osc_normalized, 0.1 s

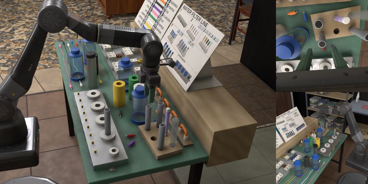R 645 -118 202, 0 0 -100, 8 -100 0, 44. Base. Camera 330 -1166 957, 21 80 -56, 97 -23 2

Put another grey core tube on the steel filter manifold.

[0.001, 0.003, -0.047, -0.011, -0.006, -0.014, 0.20, 0.000, 0.000, 0.000]
